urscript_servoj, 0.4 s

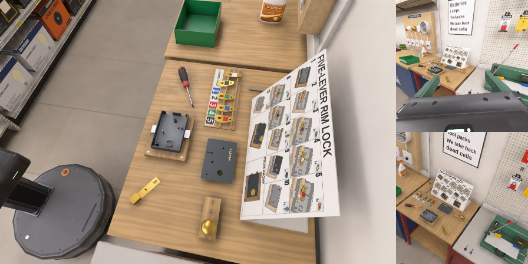R joints 69 22 92 80 101 55, 371 -251 1231, 82 57 -7, 58 -80 15, 110. Torso joints 502. Base. Camera 925 7 1672, -17 44 -88, 96 29 -4
servoj([1.2091, 0.3858, 1.6070, 1.4016, 1.7702, 0.9668])
rq_move(0)
set_torso([0.502])
set_base([0.000, 0.000, 0.0000])

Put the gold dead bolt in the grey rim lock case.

servoj([1.2076, 0.3842, 1.6085, 1.4017, 1.7684, 0.9668])
set_base([0.045, 0.065, 0.0233])
